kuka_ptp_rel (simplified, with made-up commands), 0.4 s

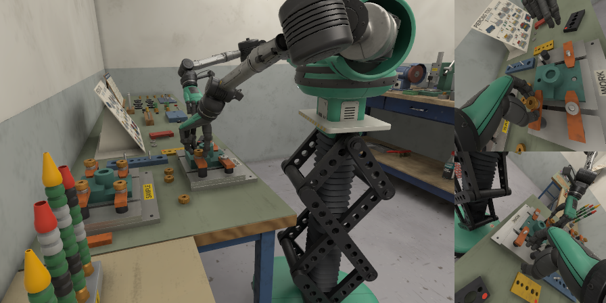R joints 87 54 -97 90 125 -72 -84, 441 -180 131, 0 1 -100, -35 94 1, 37, tips 15 21 124, 23 73 126, 6 73 125, -10 40 66, -22 39 60. L joints 98 50 -117 118 57 -37 41, 435 78 97, 0 1 -100, -73 68 1, 33, tips 15 -23 125, 23 -71 126, 6 -71 125, -10 -40 66, -21 -39 60. Torso joints 346. Base. Camera 389 890 381, -5 -94 -33, -100 5 -1

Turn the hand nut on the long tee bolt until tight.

R: PTP_REL {A1 0.05, A2 0.03, A3 0.01, A4 0.11, A5 -0.03, A6 0.01, A7 0.10}
R: GRIP(37.6)
L: PTP_REL {A1 -7.08, A2 -8.36, A3 7.03, A4 3.19, A5 -15.99, A6 -33.93, A7 49.91}
L: GRIP(32.9)
